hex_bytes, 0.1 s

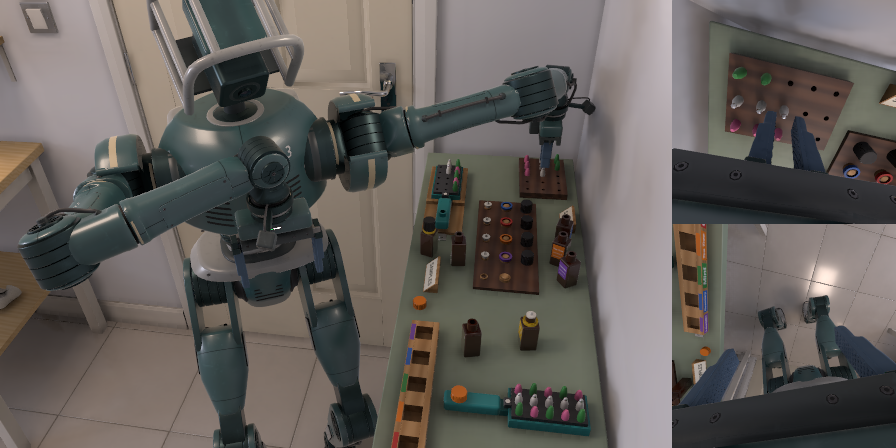R -141 710 799, 0 100 0, -97 0 -23, 110. L 436 889 1349, 1 100 1, -20 1 -98, 19. Base. Camera 952, -5 61 79, 100 7 0

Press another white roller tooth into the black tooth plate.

800800800800800800000800800800800800800D36800800800
